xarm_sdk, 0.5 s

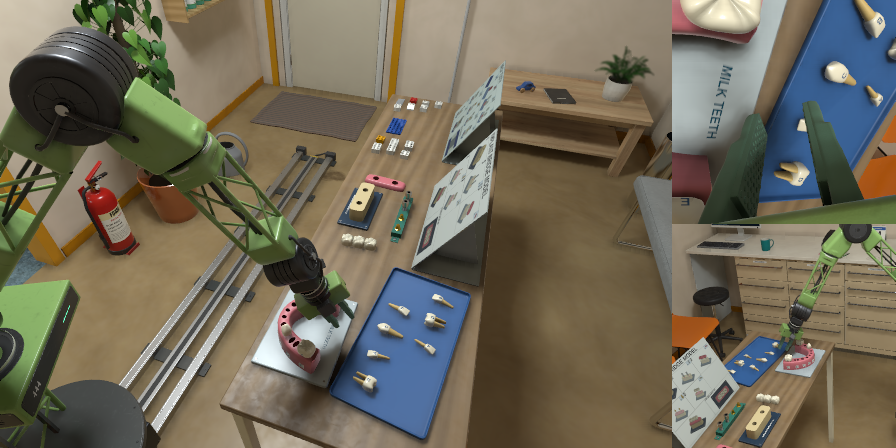R 889 -30 73, 46 -4 -89, 88 15 45, 31. Base. Camera 779 -595 913, 11 73 -68, 99 -15 0
arm.set_servo_cartesian([889.0, -29.5, 73.2, 152.9, 5.9, 96.8])
arm.set_gripper_position(255)
base.move(0.0, 0.0, 0.0)

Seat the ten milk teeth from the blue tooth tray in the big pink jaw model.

arm.set_servo_cartesian([975.0, -31.2, 47.0, 172.9, 38.0, 136.6])
